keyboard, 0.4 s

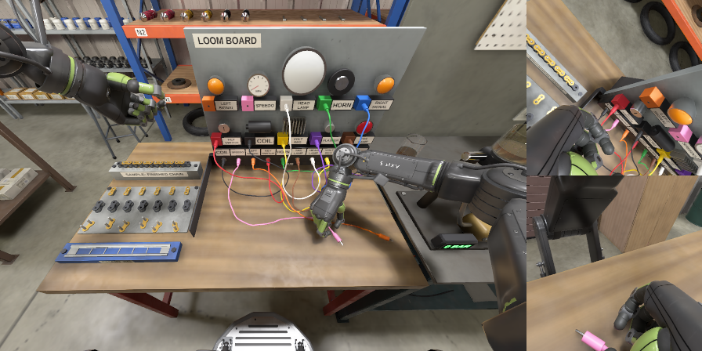R 204 529 265, 23 92 -30, -80 1 -60, 11, tips 18 29 107, 18 66 108, 6 43 75, -10 40 66, -22 40 60. L -201 192 388, 90 34 25, 43 -71 -56, 11, tips 17 -28 106, 17 -65 108, 6 -43 74, -10 -40 67, -21 -39 59. Base. Head 0 47. Camera 547, 0 73 68, 100 0 0

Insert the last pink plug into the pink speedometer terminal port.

R> d5 f2 s4 x1
